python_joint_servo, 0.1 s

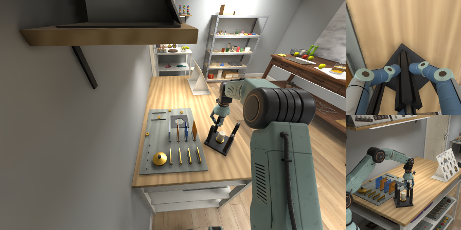R joints 12 36 72 0 63 113, 574 -136 112, 0 -4 -100, -58 -81 3, 17, tips 0 -14 145, 16 10 146, -14 8 146. Torso joints 260. Base. Head -5 41. Camera 57 203 657, 75 -6 -66, -8 -100 0
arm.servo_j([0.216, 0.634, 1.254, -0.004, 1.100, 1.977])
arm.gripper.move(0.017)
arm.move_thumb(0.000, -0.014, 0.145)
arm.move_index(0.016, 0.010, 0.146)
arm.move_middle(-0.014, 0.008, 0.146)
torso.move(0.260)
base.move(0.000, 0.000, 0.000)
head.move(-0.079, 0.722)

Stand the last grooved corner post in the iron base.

arm.gripper.move(0.003)
arm.move_index(0.014, 0.010, 0.145)
arm.move_middle(-0.012, 0.008, 0.145)
